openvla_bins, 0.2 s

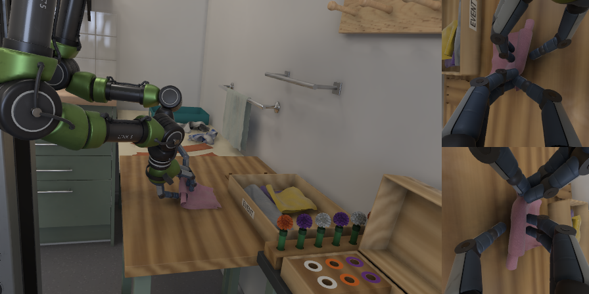R -114 128 1036, 37 55 75, 81 -59 4, 31, tips 0 -24 144, 12 24 146, -12 24 146. L -125 82 1076, 43 90 -4, -90 42 -9, 0, tips 0 3 142, 12 -3 144, -12 -7 145. Camera 455, 10 -95 -28

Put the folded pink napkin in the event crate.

129 129 129 128 128 128 47 128 131 127 128 126 127 128 126 127 128 128 128 128 128 128 0 128 128 128 128 128 128 128 128 128
